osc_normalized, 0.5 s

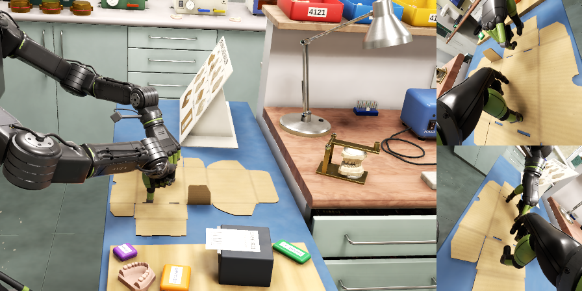R 500 -117 37, 3 13 -99, 20 97 13, 17, tips 17 24 107, 17 69 107, 6 43 74, -10 40 66, -21 39 60. L 525 30 16, 5 2 -100, -49 87 -1, 56, tips 15 3 125, 14 -92 126, 6 -44 73, -10 -41 65, -21 -39 59. Base. Camera 456 -1359 778, 15 89 -43, 99 -13 8

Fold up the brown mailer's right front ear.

[-0.399, -0.244, -0.127, -0.001, -0.002, 0.128, 0.65, 0.000, 0.000, 0.000, 0.000, 0.000, 0.000, 0.000, 0.000, 0.000, 0.000, 0.000, 0.000, 0.000, 0.000, 0.000, -0.004, -0.005, 0.003, 0.000, 0.000, 0.000, -0.17, 0.000, 0.000, 0.000, 0.000, 0.000, 0.000, 0.000, 0.000, 0.000, 0.000, 0.000, 0.000, 0.000, 0.000, 0.000, 0.000, 0.000, 0.000]
